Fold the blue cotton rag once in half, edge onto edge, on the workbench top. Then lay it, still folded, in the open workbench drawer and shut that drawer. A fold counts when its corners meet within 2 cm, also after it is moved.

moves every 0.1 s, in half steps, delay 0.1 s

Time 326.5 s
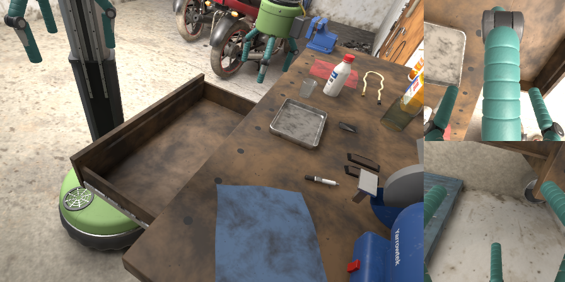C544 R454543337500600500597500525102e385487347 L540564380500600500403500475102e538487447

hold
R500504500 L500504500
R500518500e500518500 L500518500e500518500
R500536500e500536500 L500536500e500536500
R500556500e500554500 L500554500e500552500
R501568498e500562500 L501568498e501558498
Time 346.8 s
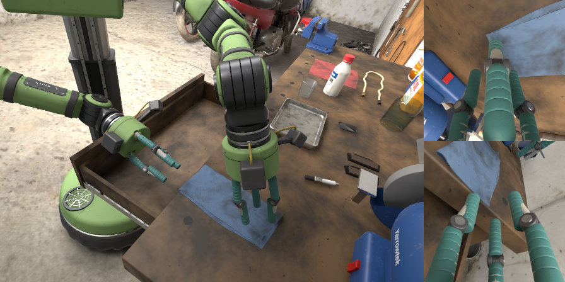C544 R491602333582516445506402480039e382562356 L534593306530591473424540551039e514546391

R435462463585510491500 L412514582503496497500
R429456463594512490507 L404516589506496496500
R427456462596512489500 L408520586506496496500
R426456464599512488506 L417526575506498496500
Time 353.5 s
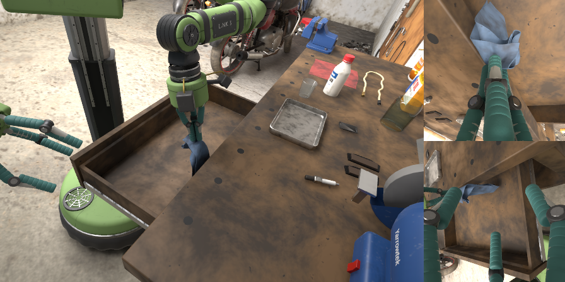C544 R453579313583556506481538410076e364503344 L504601358523596487417526549004e534539420

L437620554502500505500
L431616557
L430614561
L425610563501502503500
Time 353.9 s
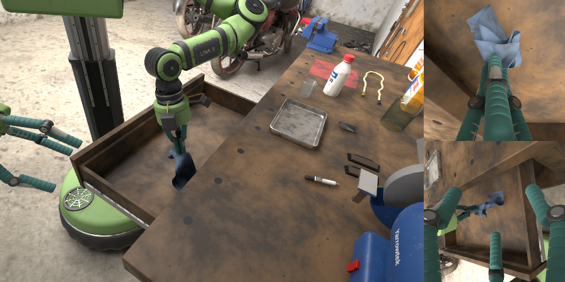C544 R453579313583556506481538410076e364503344 L494621366521597488417524550004e532548420

L422604564501500503500
L420596563503500503500
L424586561
L440570548501500503500
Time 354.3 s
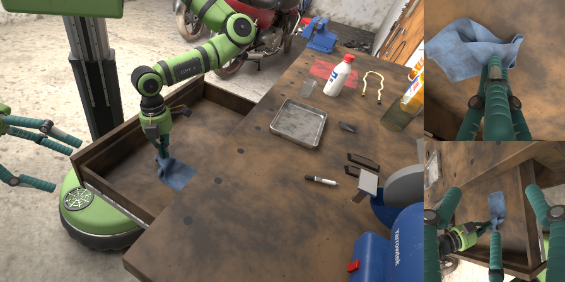C544 R453579313583556506481538410076e364503344 L482637376520597489416523550004e526559420

L457552534
L477532518
hold
hold
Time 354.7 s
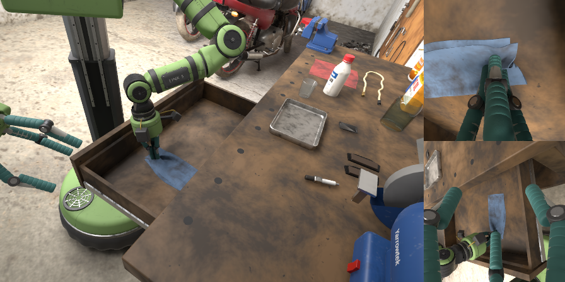C544 R453579313583556506481538410076e364503344 L475646382519598489416522550004e521566420

hold
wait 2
L500498500500500500512
L500496500500500500526
L500492500
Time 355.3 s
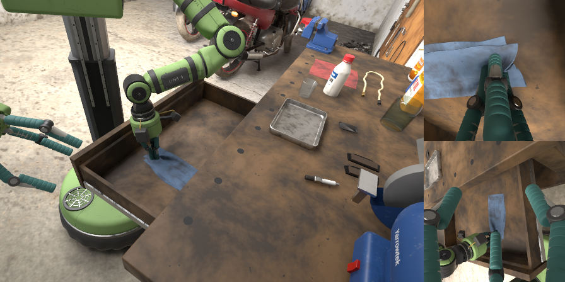C544 R453579313583556506481538410076e364503344 L475646382519598489416522550011e521567420

L501488498
L501478498
L500462500
L495432502
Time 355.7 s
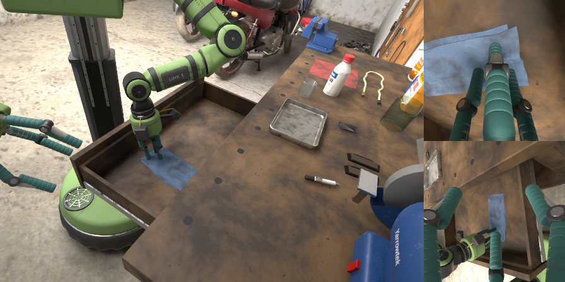C544 R453579313583556506481538410076e364503344 L475644382519598489416522550030e522566420

L488404508498500499496e516470487
L476388516494494489500
L464388523490488478491
L455408528488486473500
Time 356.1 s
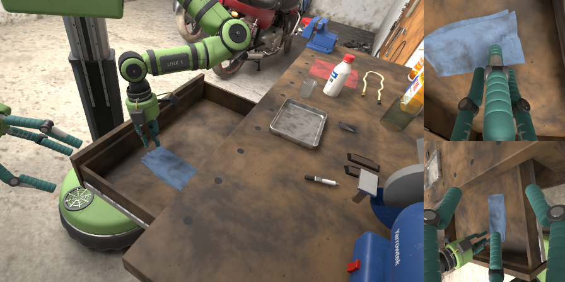C544 R453579313583556506481538410076e364503344 L473629383521597488416525548023e524562419

L453432528487488475500e438532436
L453450528490490478500e436494400
L453460528489490480492e428450360
L444472534491488476500e388422325
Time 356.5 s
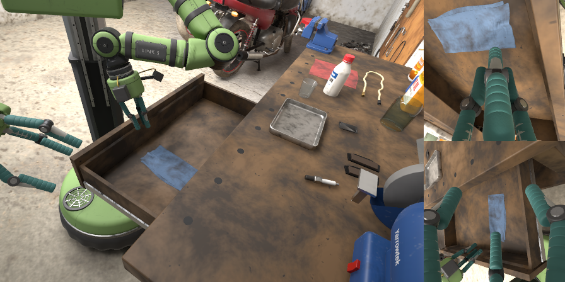C544 R453579314583556506481538410076e364503344 L465618388535592483417538541018e516566409

L433482545490486472500e337422322
L420498554488484467494e287444348
L410510561485484463500e260474396
L416538557487486466495e269494443
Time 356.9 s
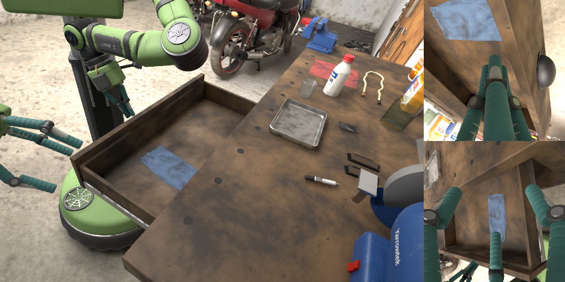C544 R453579313583556506481538410076e364503344 L454615395549585481421553532004e494555382

L435574544489490471500e315516485
L463602525492494477500e376536514
L488614508494496484500e426550529
L506600496496498489500
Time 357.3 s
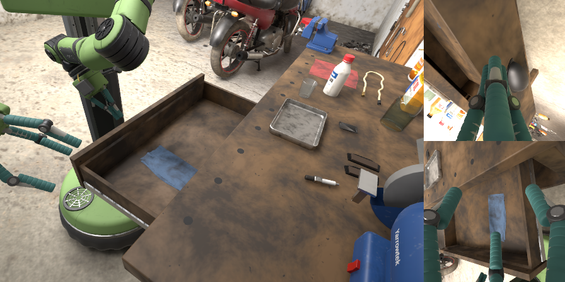C544 R453579314583556506481538410076e364503344 L444627401564574479430567524002e462556376

L521570487
L523538486
L518516488
hold
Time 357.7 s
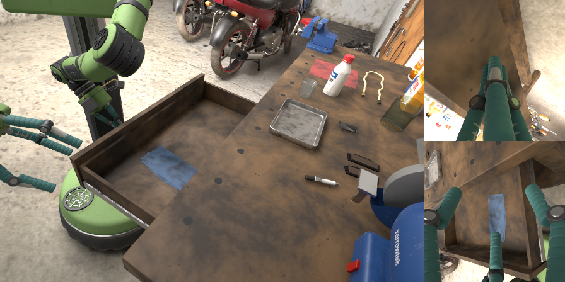C544 R453579313583556506481538410076e364503344 L446638400567571478432570523002e458562379

hold
L500500500
hold
L502500501
L511500496
L521500487499500497500
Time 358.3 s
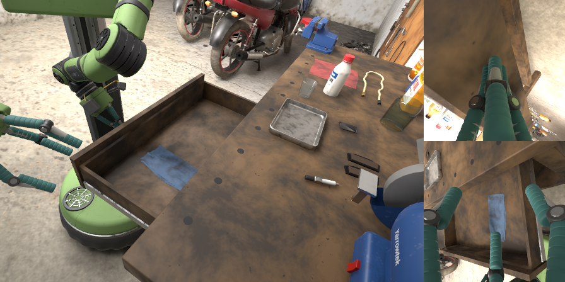C544 R453579313583556506481538410076e364503344 L447638399566572478432570523002e460562379

L533500479
L544500473498502495500
L568502458496504489500
L598502440493504482500
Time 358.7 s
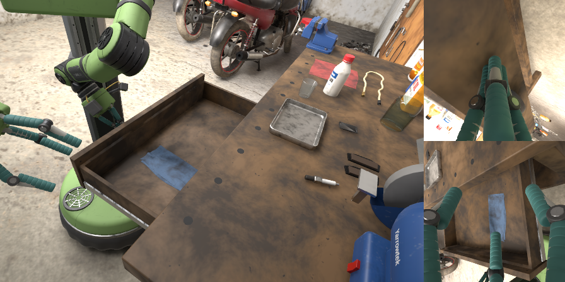C544 R453579314583555506481538410076e364503344 L449638398566572478432570523002e462561378

L621502428490506478500
L630502421489506476500e564476493
L634502418489508476500e582486503
L634502418489508476500e593494512
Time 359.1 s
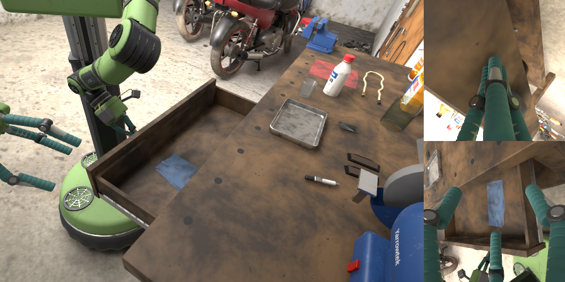C544 R453579314583556506481538410076e364503344 L464639390571565473439576523002e470557376

L636502417489508476500e598500521
L637500416489508476500e595500526
L637500416489508476500e589498530
L634500417489508476500e580498531
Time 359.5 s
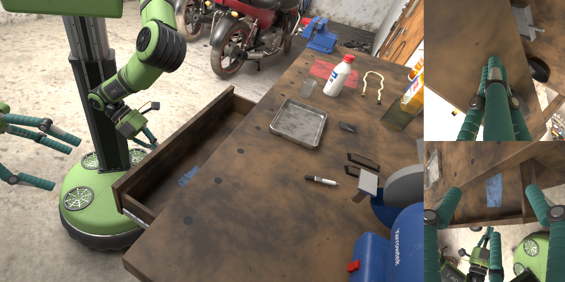C544 R453579314583555506481538410076e364503344 L483639378577555467450584521002e484557379

L634500417489508476500e572498531
L632498418489508476500e563500532
L623498423490506478500e559504534
L612498429491506481500e554506537
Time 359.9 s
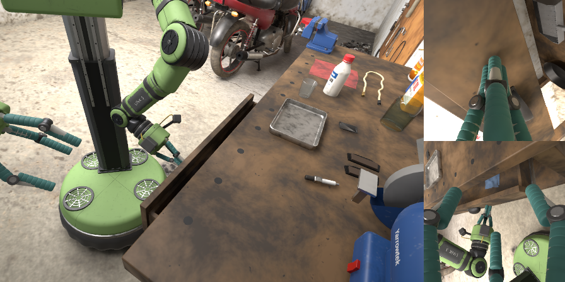C544 R453579314583555506481538410076e364503344 L502640367582543462461590519002e495558384

L597496437493504486500e548508536
L586496443494502489500e540506533
L573496453495502491500e535506530
L561496459e528508525
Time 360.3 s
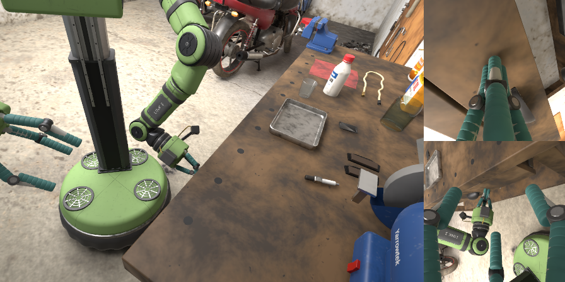C544 R453579314583556506481538410076e364503344 L517640358584535458469594516002e503559390

L546496470e521504518
L531496479497500497500e511502509
Le505500504
hold
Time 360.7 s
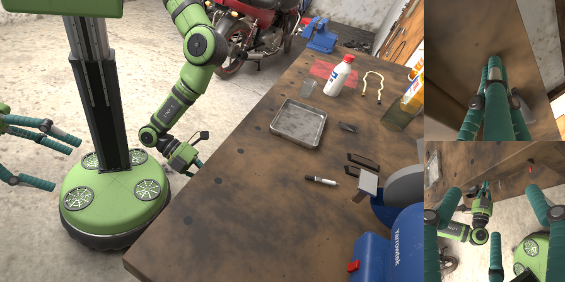C544 R453579314583556506481538410076e364503344 L523640354584533458471594515002e506560393

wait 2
L508496492
L510496491
L514496489
L519496486e509502508
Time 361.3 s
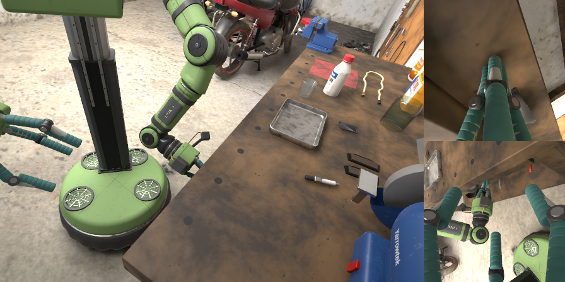C544 R453579314583556506481538410076e364503344 L524640354584533458471595515002e506560393

L522496484e513504515
L522496484e515504515
L522498485e511504514
L518498488e510504513
